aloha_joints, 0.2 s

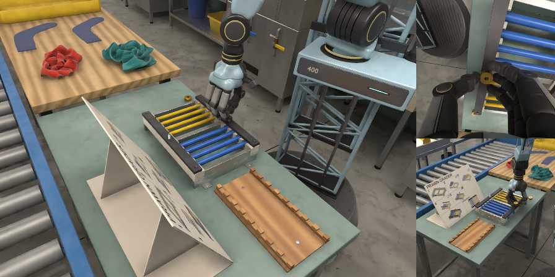R joints 15 25 -21 139 28 19 -49, 405 -235 856, 0 0 -100, 98 -20 0, 24, tips 0 -23 175, 30 13 175, 0 24 178, -30 15 176. Torso joints 482. Base. Camera 1130 180 1415, -65 -42 -63, -58 81 5
[0.269, 0.439, -0.364, 2.431, 0.483, 0.327, -0.861, 0.16, 0.000, -0.023, 0.175, 0.030, 0.013, 0.175, 0.000, 0.024, 0.178, -0.030, 0.015, 0.176, 0.482, 0.000, 0.000, 0.000]

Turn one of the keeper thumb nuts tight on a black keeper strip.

[0.137, 0.464, -0.504, 2.429, 0.640, 0.364, -0.512, 0.05, 0.000, -0.011, 0.171, 0.030, 0.014, 0.176, 0.000, 0.013, 0.175, -0.030, 0.016, 0.176, 0.481, 0.000, 0.000, 0.000]
